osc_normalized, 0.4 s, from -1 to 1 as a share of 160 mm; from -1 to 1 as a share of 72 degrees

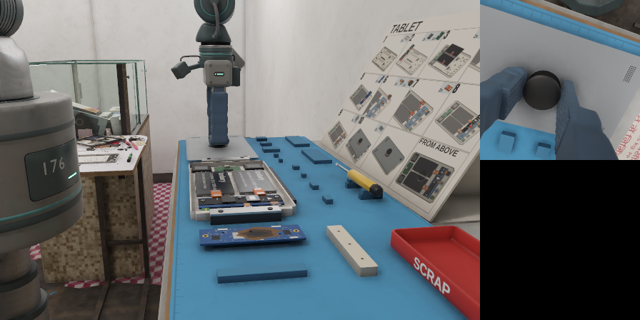R 458 104 44, 0 0 -100, -36 93 0, 37. Base. Camera 675 -641 203, -21 94 -26, 98 22 0

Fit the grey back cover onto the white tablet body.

[0.000, 0.001, 0.000, 0.000, 0.002, 0.000, 1.00, 0.000, 0.000, 0.000]
